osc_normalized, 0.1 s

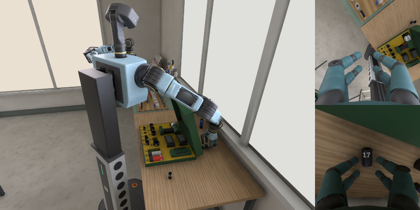R 456 -356 26, 5 17 -99, 28 94 17, 38, tips 18 -27 131, 19 27 131, -19 27 131, -19 -27 131. L 331 300 437, 0 0 -100, 34 -94 0, 24, tips 19 20 131, 19 -20 131, -19 -20 131, -19 20 131. Base. Camera -451 -784 812, 63 64 -45, 71 -70 -1

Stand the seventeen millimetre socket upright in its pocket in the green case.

[0.001, 0.000, -0.003, 0.000, 0.000, 0.000, 0.32, 0.000, 0.000, 0.000, 0.000, 0.000, 0.000, 0.000, 0.000, 0.000, 0.000, 0.000, 0.000, 0.000, 0.000, 0.000, 0.000, 0.000, 0.000, 0.57, 0.000, 0.000, 0.000, 0.000, 0.000, 0.000, 0.000, 0.000, 0.000, 0.000, 0.000, 0.000, 0.000, 0.000, 0.000]
